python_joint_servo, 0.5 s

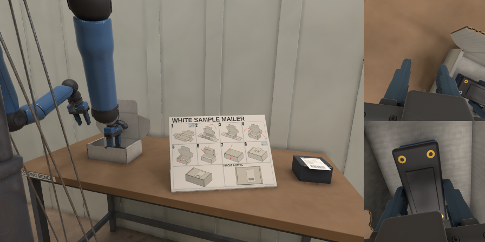R joints -28 19 71 0 -90 -58, 496 6 901, 0 0 -100, 100 -7 0, 54. L joints -4 2 113 -4 -93 15, 519 200 1028, 38 4 -92, 20 -98 4, 40. Torso joints 826. Base. Camera -483 -608 1296, 95 23 -22, 23 -97 -1
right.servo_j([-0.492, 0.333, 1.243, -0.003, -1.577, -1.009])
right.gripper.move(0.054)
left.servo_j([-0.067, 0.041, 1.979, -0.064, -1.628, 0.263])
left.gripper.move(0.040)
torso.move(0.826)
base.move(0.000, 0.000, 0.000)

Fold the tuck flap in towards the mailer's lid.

right.servo_j([-0.491, 0.328, 1.251, -0.002, -1.576, -1.010])
right.gripper.move(0.072)
left.servo_j([-0.069, 0.040, 1.981, -0.065, -1.629, 0.264])
